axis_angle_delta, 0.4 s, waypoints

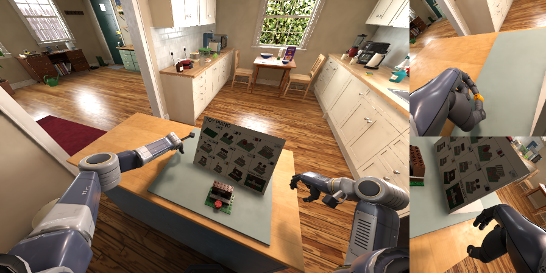R 380 -394 1014, 0 1 -100, 95 30 0, 40, tips 15 19 124, 24 74 125, 6 75 125, -10 40 66, -22 39 60. L 719 136 909, 7 -18 -98, -93 -37 0, 3, tips 18 -33 106, 18 -59 108, 7 -44 67, -9 -40 59, -21 -41 54. Base. Camera 118 -2 1554, 75 -1 -66, -1 -100 0

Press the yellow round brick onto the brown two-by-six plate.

right position: 0.0 0.0 0.0; gripper: 4.0; thumb: 0.0 0.0 0.0; index: 0.0 0.1 0.0; middle: 0.0 0.0 0.0; ring: 0.0 0.0 0.0; little: 0.0 0.0 0.0
left position: 0.0 0.0 3.0; rotation: 0.00 0.89 -0.45 0.1; gripper: 0.0; thumb: 0.1 -1.3 -0.7; index: 0.3 1.4 -0.9; middle: 0.0 0.0 -0.3; ring: -0.1 -0.1 -0.2; little: 0.0 -0.1 -0.2
